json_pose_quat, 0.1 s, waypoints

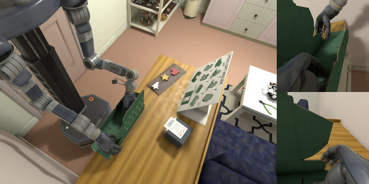R 529 -175 42, 27 39 -88, 88 -47 6, 59, tips 15 10 125, 21 83 125, 4 84 125, -12 84 122, -28 86 109. L 454 20 17, -15 -26 -95, -61 79 -12, 10, tips 17 -37 122, 21 -62 125, 4 -61 123, -11 -62 119, -27 -67 110. Base. Camera 721 -342 933, -23 49 -84, 88 48 3
{"right": {"position": [0.529, -0.175, 0.042], "rotation": [0.099, -0.827, -0.505, -0.224], "gripper": 0.059, "thumb": [0.015, 0.010, 0.125], "index": [0.021, 0.083, 0.125], "middle": [0.004, 0.084, 0.125], "ring": [-0.012, 0.084, 0.122], "little": [-0.028, 0.086, 0.109]}, "left": {"position": [0.454, 0.020, 0.017], "rotation": [0.112, 0.310, -0.938, 0.102], "gripper": 0.010, "thumb": [0.017, -0.037, 0.122], "index": [0.021, -0.062, 0.125], "middle": [0.004, -0.061, 0.123], "ring": [-0.011, -0.062, 0.119], "little": [-0.027, -0.067, 0.110]}, "base": [0.000, 0.000, 0.000]}

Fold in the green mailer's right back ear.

{"right": {"position": [0.510, -0.162, 0.042], "rotation": [0.099, -0.828, -0.505, -0.223], "gripper": 0.056, "thumb": [0.015, 0.009, 0.125], "index": [0.021, 0.082, 0.125], "middle": [0.004, 0.083, 0.125]}, "left": {"position": [0.450, 0.024, 0.002], "rotation": [0.121, 0.315, -0.937, 0.084], "gripper": 0.017, "thumb": [0.016, -0.031, 0.124], "index": [0.021, -0.063, 0.125], "middle": [0.004, -0.064, 0.125], "ring": [-0.012, -0.065, 0.122], "little": [-0.029, -0.067, 0.110]}, "base": [0.000, -0.001, 0.000]}
